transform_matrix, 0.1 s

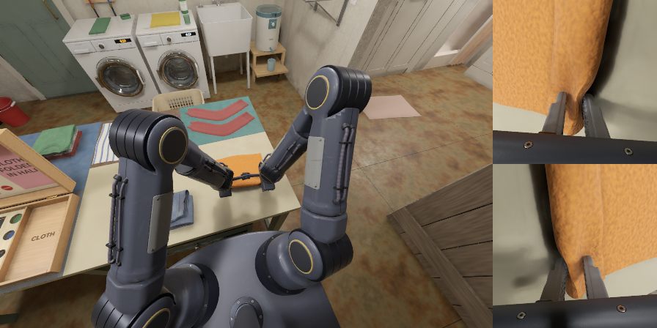R 399 -204 839, 34 -4 -94, 93 -12 34, 20. L 425 -33 839, 38 -4 -93, -92 10 -38, 20. Base. Head -16 56. Camera 41 -21 1557, 54 -16 -83, -28 -96 0
right matrix: 0.127 0.933 0.336 0.399 0.992 -0.120 -0.042 -0.204 0.001 0.338 -0.941 0.839; gripper: 0.020
left matrix: -0.107 -0.920 0.376 0.425 -0.994 0.097 -0.043 -0.033 0.003 -0.379 -0.925 0.839; gripper: 0.020
base: 0.000 0.000 0.000
head: -0.282 0.971

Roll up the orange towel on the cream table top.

right matrix: 0.127 0.936 0.328 0.397 0.992 -0.120 -0.040 -0.204 0.002 0.331 -0.944 0.837; gripper: 0.015
left matrix: -0.108 -0.923 0.370 0.423 -0.994 0.099 -0.043 -0.033 0.003 -0.372 -0.928 0.837; gripper: 0.015
